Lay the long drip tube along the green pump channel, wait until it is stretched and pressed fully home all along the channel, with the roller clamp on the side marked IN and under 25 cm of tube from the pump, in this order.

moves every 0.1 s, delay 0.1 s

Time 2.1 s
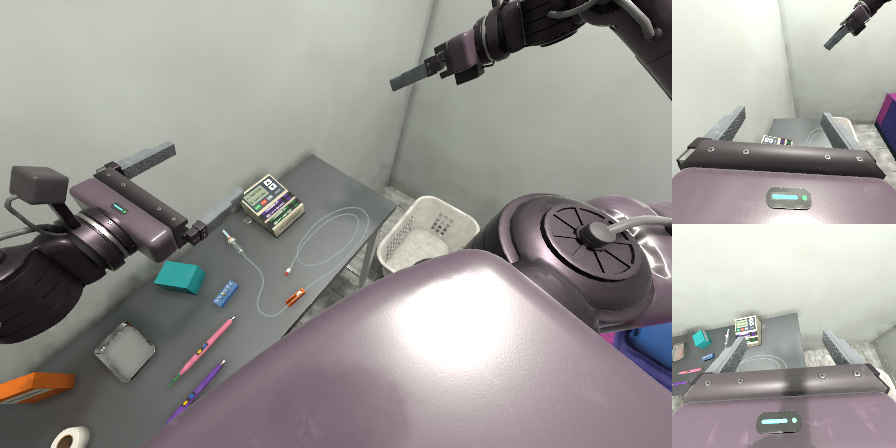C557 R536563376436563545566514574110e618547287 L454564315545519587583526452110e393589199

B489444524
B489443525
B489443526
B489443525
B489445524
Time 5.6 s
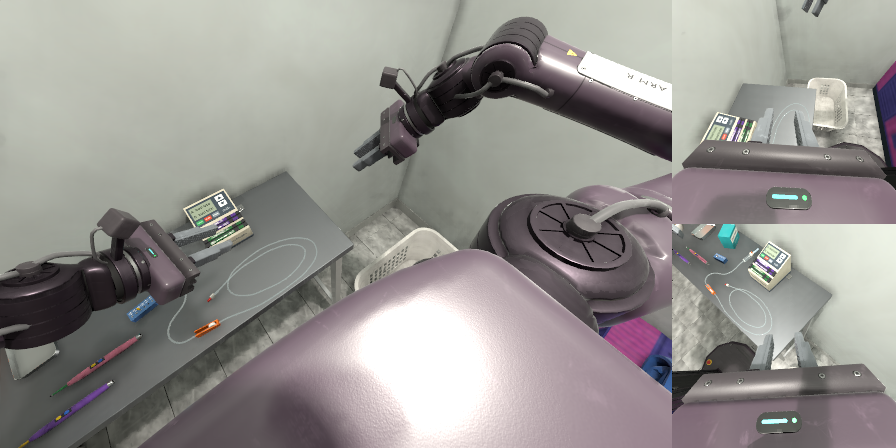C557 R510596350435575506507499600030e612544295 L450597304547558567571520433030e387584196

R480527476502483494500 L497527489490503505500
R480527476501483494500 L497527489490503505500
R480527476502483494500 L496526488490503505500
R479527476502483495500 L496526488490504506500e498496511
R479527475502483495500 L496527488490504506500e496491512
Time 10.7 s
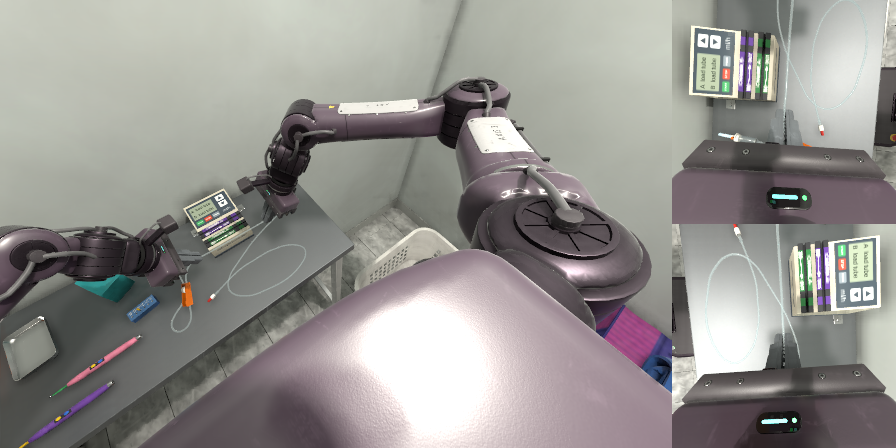C558 R452639344457590492439478576002e556561341 L416639316521589541559522422002e384573215

R483505516503502502500 L482504515503499502500
R492502507502501501500 L491502506
L498500500
hold
hold
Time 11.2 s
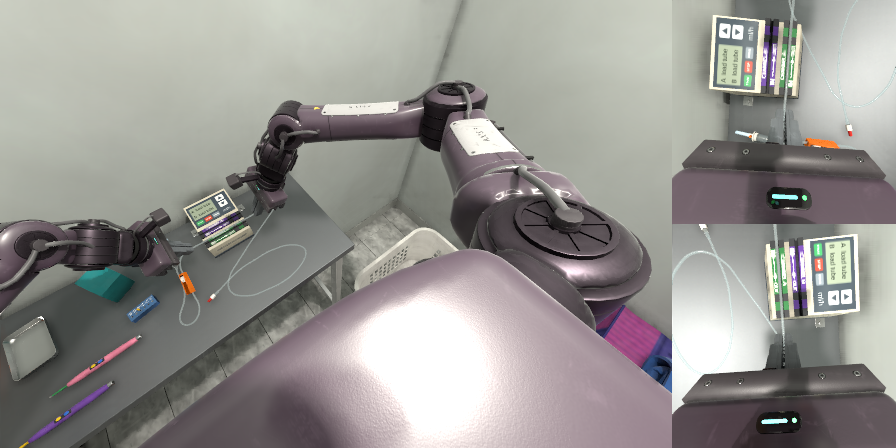C558 R446641350456590496441474576002e549563342 L409641322518588544559526423002e385573218

hold
hold
hold
L501499498
hold
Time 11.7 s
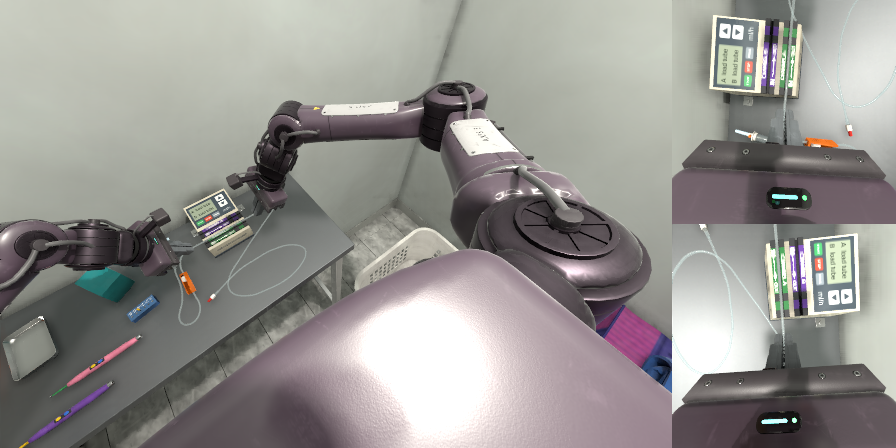C558 R446641350456590496441474576002e549563342 L409641322518588544559526423002e385573218

hold
hold
hold
hold
hold
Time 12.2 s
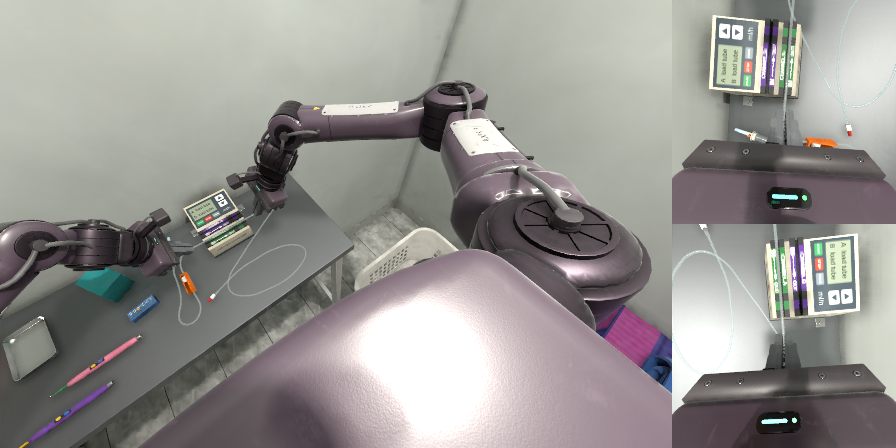C558 R446641350456590496441474576002e549563342 L409641322518588544559526423002e385573218

hold
hold
R500505502 L498506499
R500511504 L495512499500499501500
R500513504 L495513500
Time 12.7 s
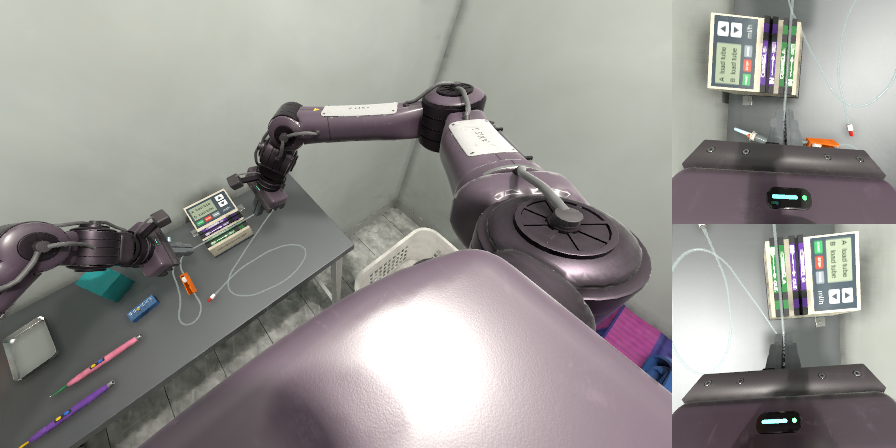C558 R446642351456590496441474576002e548563342 L409642322518588544559526423002e385574218

R500511503 L496512500
R500510502 L498511500
R501510502 L498510500
R501510502 L497510500
R500510502 L497510500
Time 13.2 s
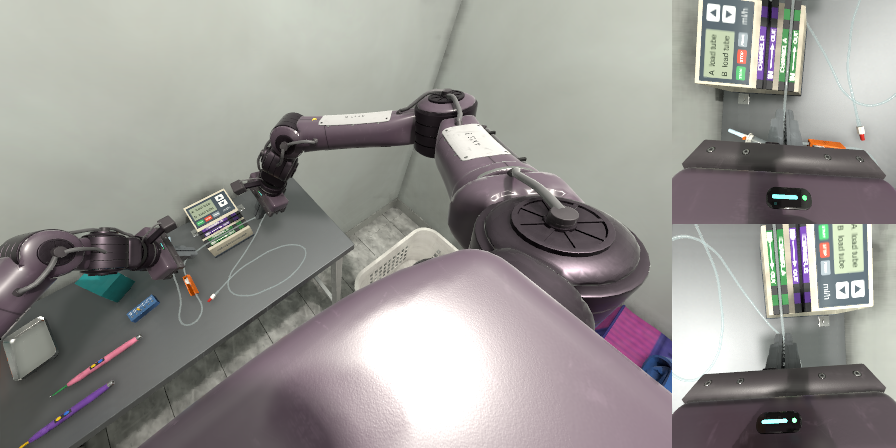C558 R445649353455589496441474576002e547566341 L407649323518588544559526424002e386576219

R501507502 L497507499
R502503502
hold
hold
R503501502500501499518
hold
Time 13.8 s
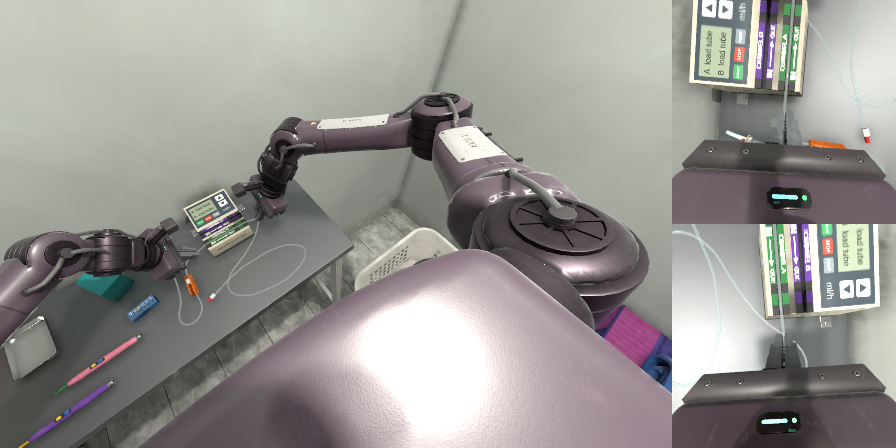C557 R444651353455589495441474576002e545567341 L407651324518588544559526424002e387577220

hold
hold
R501499500501500500500
hold
R499494496499502500500
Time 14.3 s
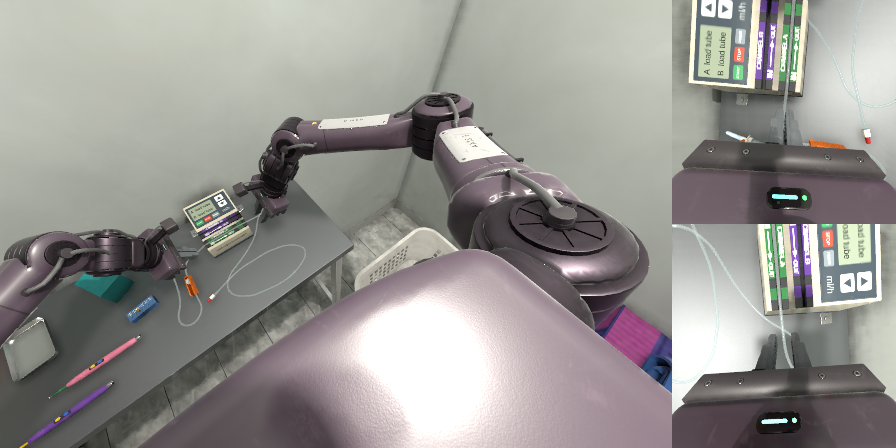C558 R445652353455589496441474576020e546567341 L407651324518588544559526424002e387577219

R497485492496505501500
R495478488494509501500
R492475483492512501500
R486478480490514501480
R480487479490515500500
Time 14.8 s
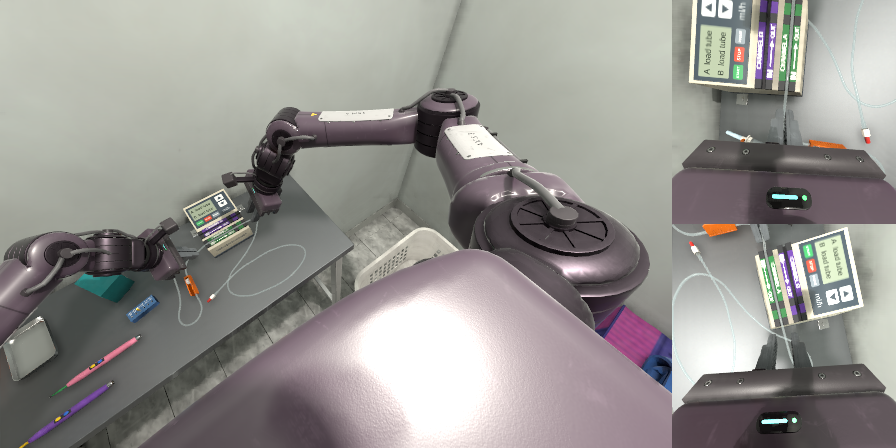C558 R442642348453588493454482587020e547566341 L407651324518588544559526424002e387577220

R474495477490514500500 L497501497
R472498477489514501500
R471500477489514501500
R471500477490514501500
R472500476490514501500
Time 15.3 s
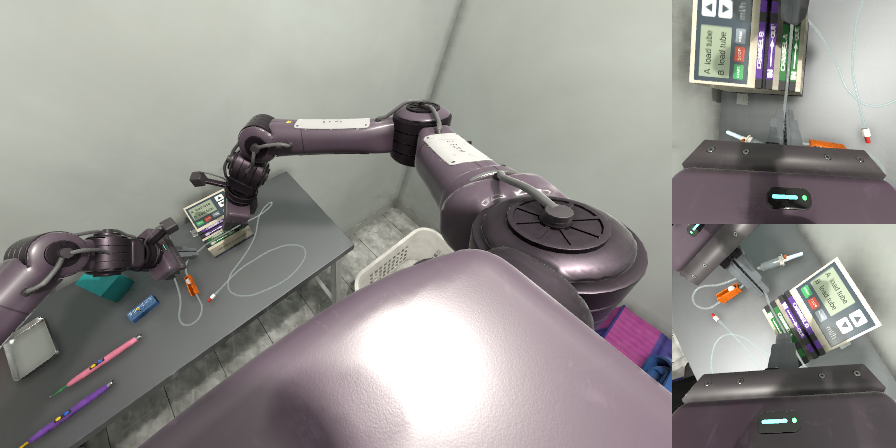C558 R427640336450586489480501598000e537570340 L407651324518588544559526424002e387577220

R473501477490514501500
R477505483492511500500
R484511490495507500500
R491513497498504501500
R497510501
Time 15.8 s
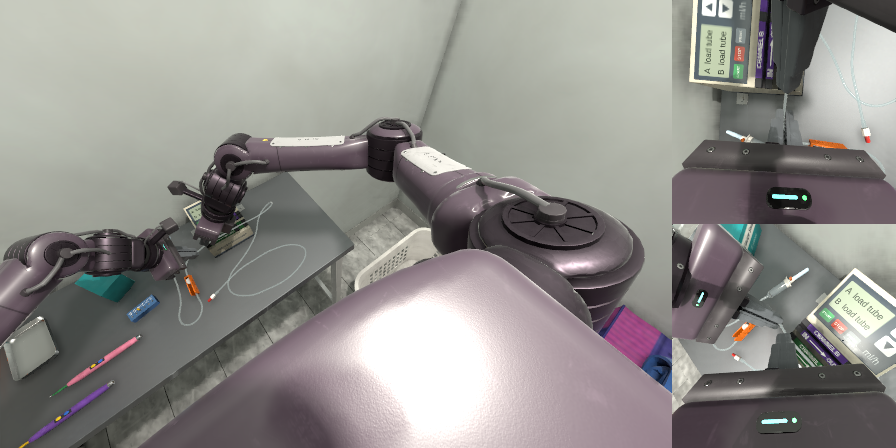C558 R415644328447584487501516599000e527576337 L407651324518588544559526424002e387577220

R503506503
R510503507
R515503512
R517503514
R518503514
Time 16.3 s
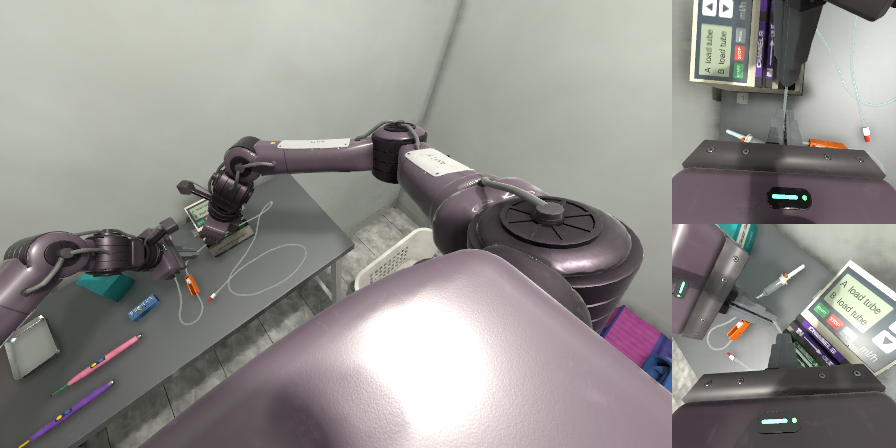C557 R417645330445582486500517599000e529577337 L407651324518588544559526424002e387577220

R518503515
R518503515
R519503515
R519503515
R518503514
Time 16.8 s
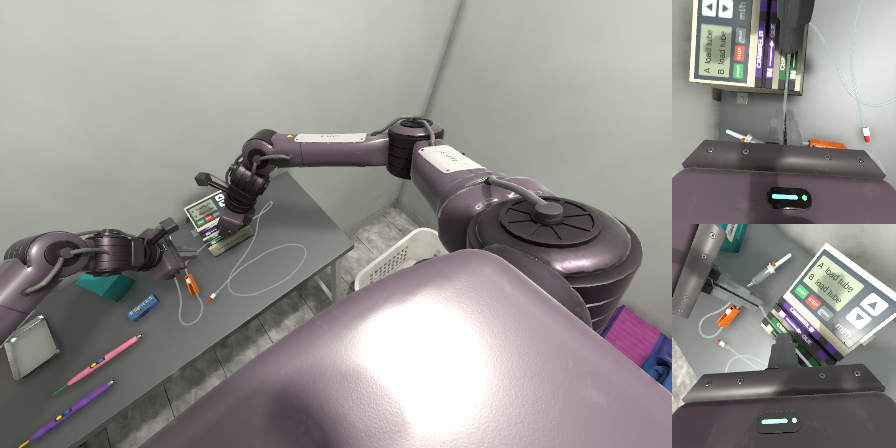C557 R425645337445582486500517599000e536576339 L407651324518588544559526424002e387577220

R518503514
R519503515
R520503515
R521504515
R520504515
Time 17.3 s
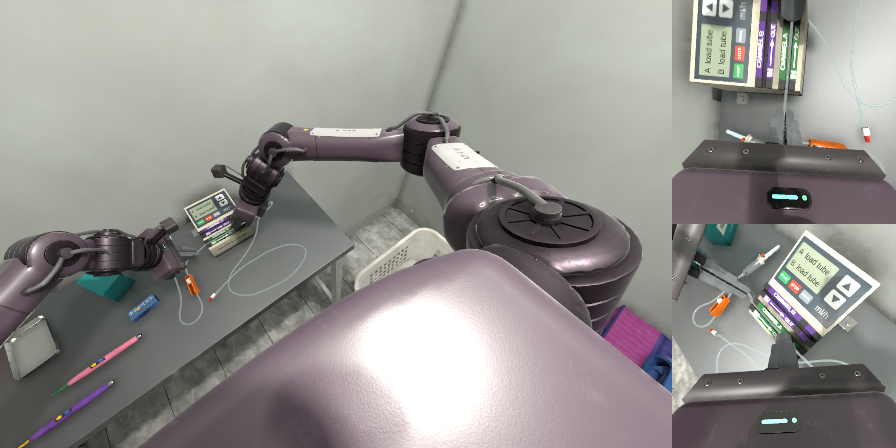C557 R432645342445582486500517599000e543575339 L407651324518588544559526424002e387577220

R519504514
R515503512
R509503507
hold
R501499499
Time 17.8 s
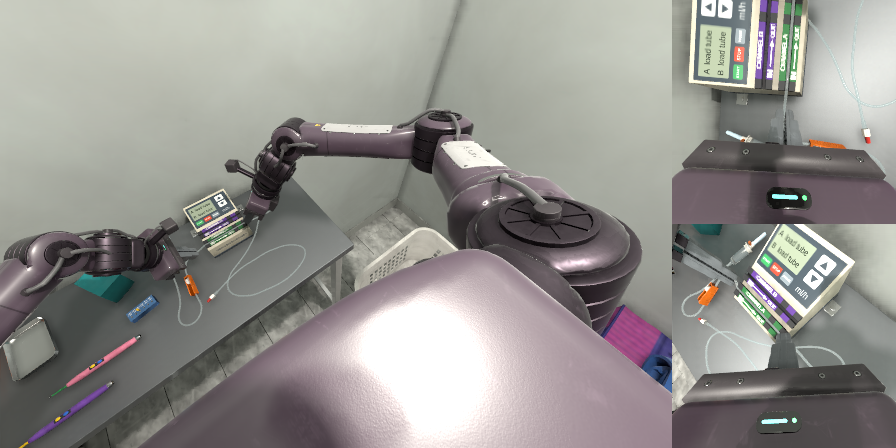C558 R438646347446583487501516599000e547574339 L407651324518588544559526424002e387577219

hold
hold
hold
R499499497
hold
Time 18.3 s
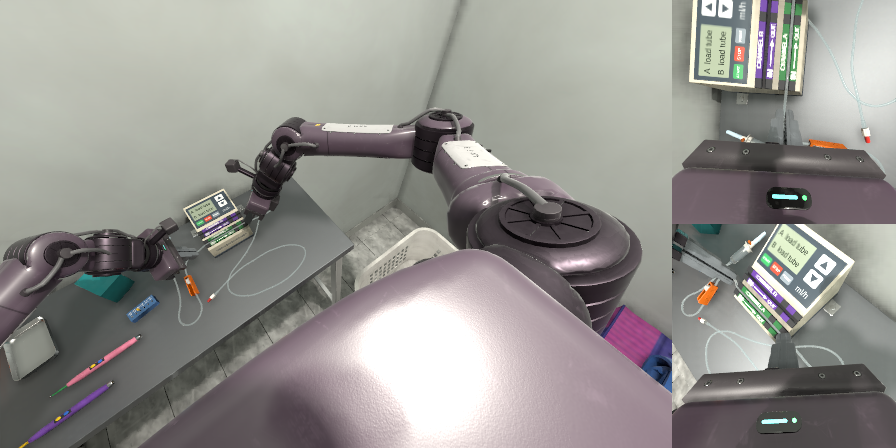C558 R438646347446583487501516599000e547573339 L407651324518588544559526424002e387577220

hold
hold
hold
L498501497499500500518
hold
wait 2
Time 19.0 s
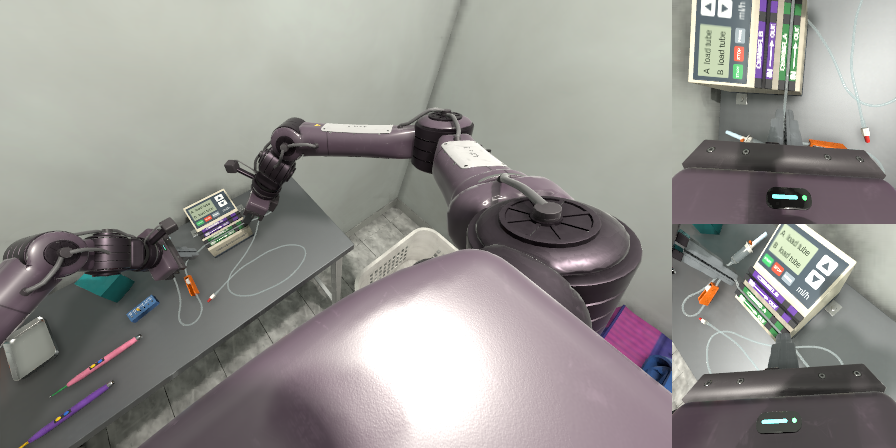C558 R438646346446583487501516599000e547573339 L407651324518588544559526424002e387577220

hold
hold
R502495498 L502493498
R504488498 L504483497
R507482496500499500540 L507475493500500501540
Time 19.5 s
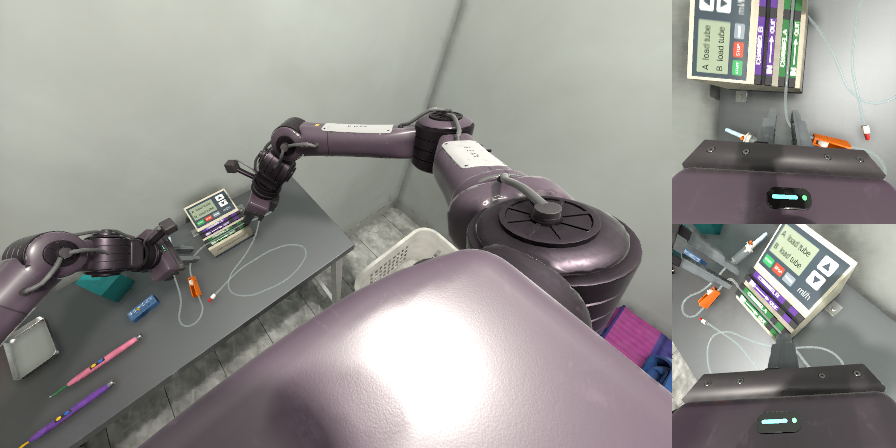C558 R439646346446583487501516599000e548573339 L407651323518588543559525424020e387576219

R511479493501499500540 L511471487500500500540
R517479490503497500540 L516471479500500500540
R524481486504495499540 L520475470500500500540
R528482484504494500540 L522479465500500500540
R530483483505493500540 L523481463500500500540
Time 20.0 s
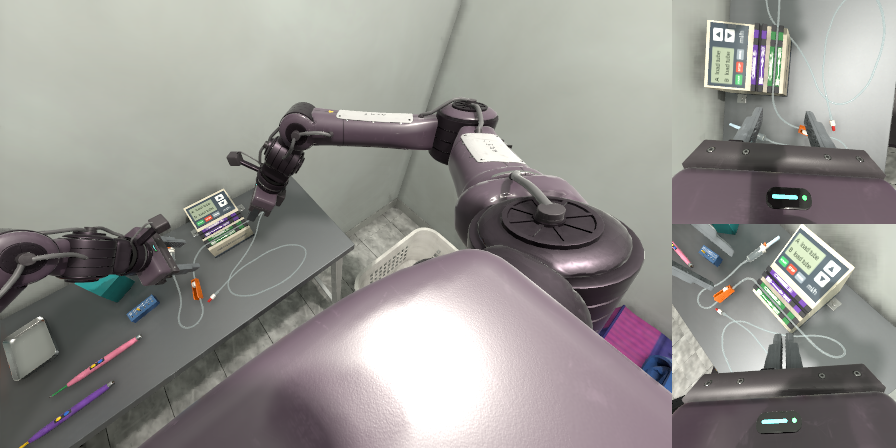C558 R446635342447584488497512599012e557569339 L414636314517588543559526424060e383572212

R530485483505493499540 L523483462500500500537
R529485484505494500540 L523484463
R525487486504494500540 L519486468
R519491489503496499540 L515489476
R511494494502498500500 L509494486
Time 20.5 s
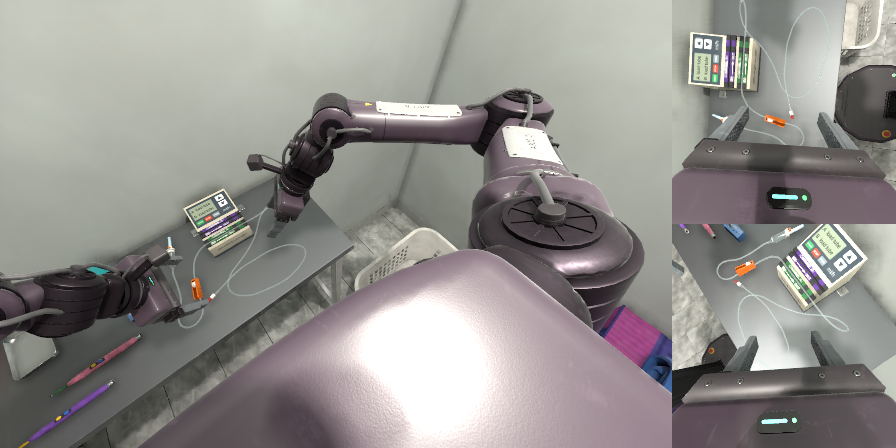C557 R461627334448585490486503599077e572563336 L425628296517588544559527424100e381568198

R504497497500499500500 L503498494
hold
hold
hold
hold
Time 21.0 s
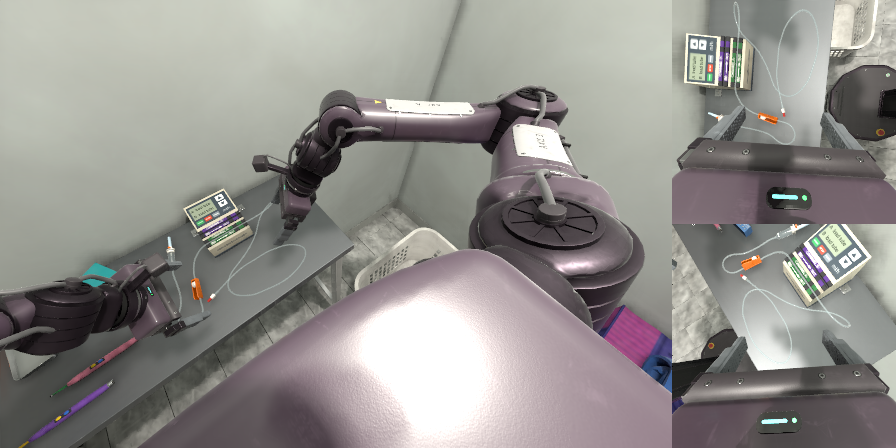C558 R465625332449585490483502598110e574562335 L427625291517588544559526424109e381568196

hold
hold
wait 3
R501500500
hold
hold
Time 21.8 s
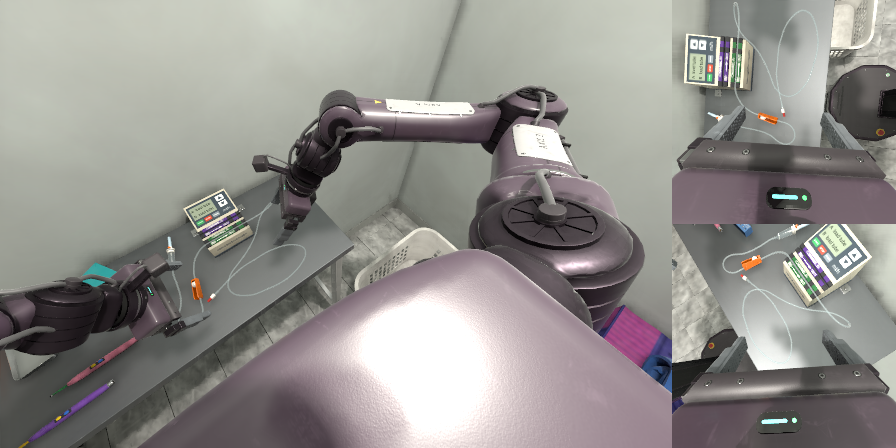C557 R465625332449585490483502598110e574562336 L427625291517588544559526424109e381568196

hold
hold
hold
hold
hold
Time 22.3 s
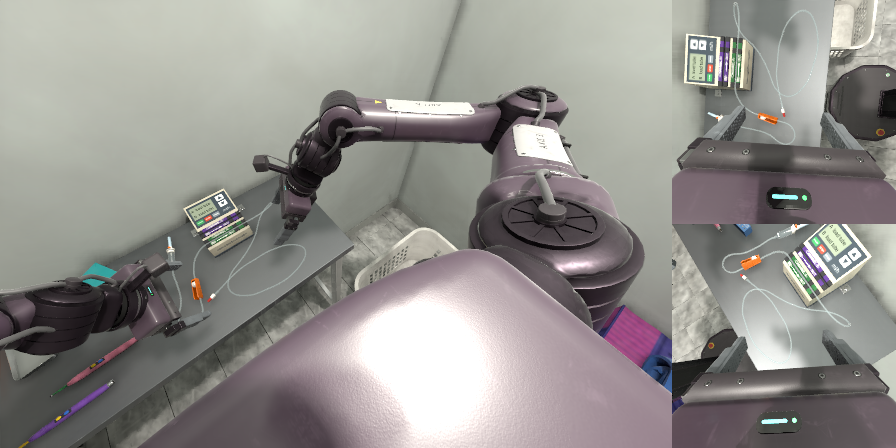C557 R465625332449585490483502598110e574562335 L427625291517588544559526424109e381568196

hold
hold
hold
hold
hold
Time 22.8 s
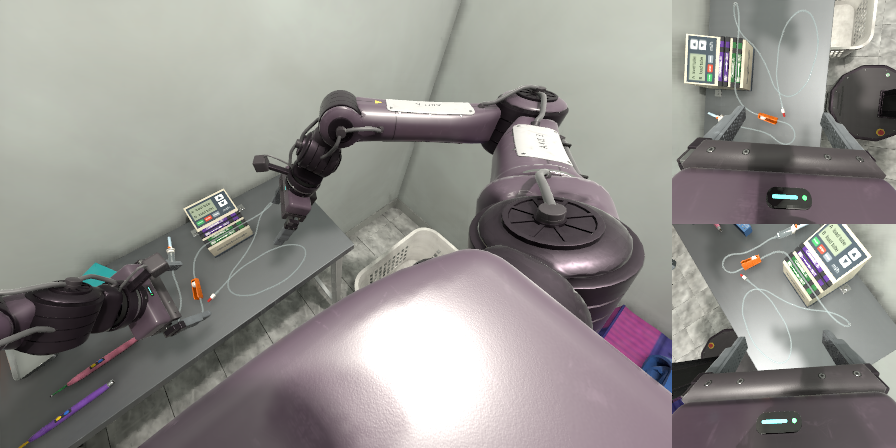C557 R465625332449585490483502598110e574562335 L427625291517588544559526424109e381568196

hold
hold
hold
hold
hold
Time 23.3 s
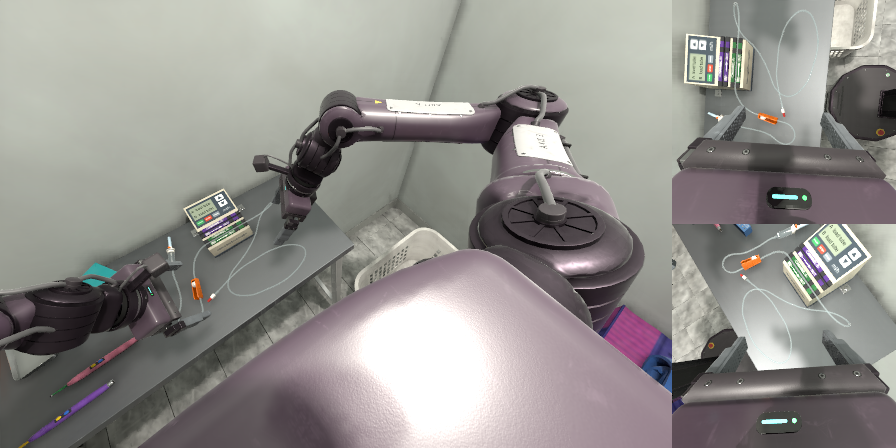C557 R465625332449585490483502598110e574562335 L427625291517588544559526424109e381568196

done
